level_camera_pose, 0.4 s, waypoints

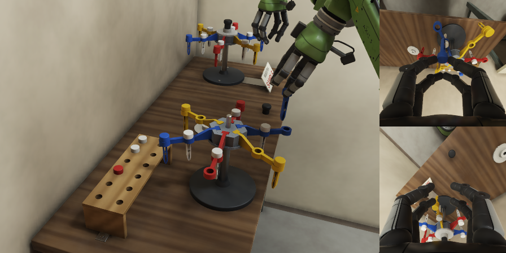R 274 412 1244, 0 100 0, -86 0 -51, 29, tips 18 -23 146, 18 23 146, -18 23 146, -18 -23 147. L 215 363 777, -41 90 11, -26 0 -97, 17, tips 18 16 146, 18 -17 146, -18 -5 143, -18 7 143. Base. Camera 647, 2 52 85, 100 -3 0
R569603561500600500414500449029t500500500i500500500m500500500r500500500 L554591444459590511474500403017t500500500i500500500m500500500r500500500 B500500500

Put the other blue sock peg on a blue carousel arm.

L559597447460591514469500405002t501490497i499516494m500504498r500496499
